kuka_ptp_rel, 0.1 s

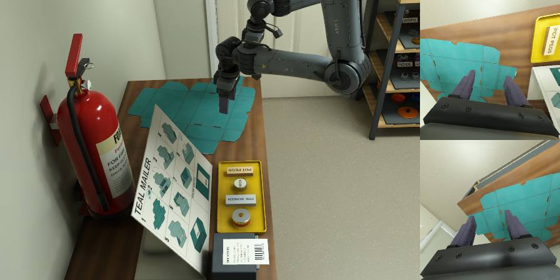R joints -26 9 -16 114 -7 -80 31, 281 -158 151, 11 5 -99, 10 99 6, 64. L joints -20 6 -18 109 -8 -82 21, 311 128 150, 10 -7 -99, 11 99 -6, 64. Torso joints 761. Base. Camera 8 1287 1025, 23 -72 -65, -97 -25 -7

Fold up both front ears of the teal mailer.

SET_base({forward 2.5, left -4.8, turn_left 1.22})
